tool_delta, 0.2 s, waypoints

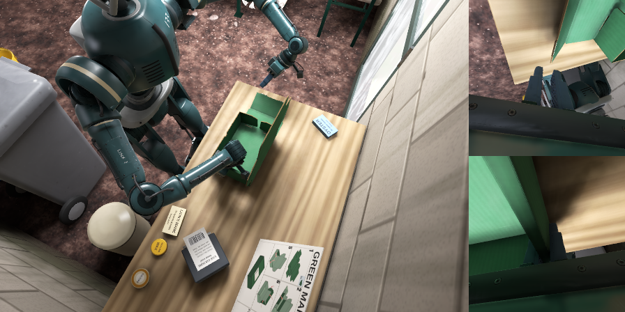R -59 948 416, -29 94 15, -45 0 -89, 9. L 128 893 786, -55 81 -18, -46 -47 -75, 14. Base. Camera 1783, 0 90 44, 100 0 0

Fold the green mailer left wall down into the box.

R501500503501499500495 L520466546484501467500 B500500500
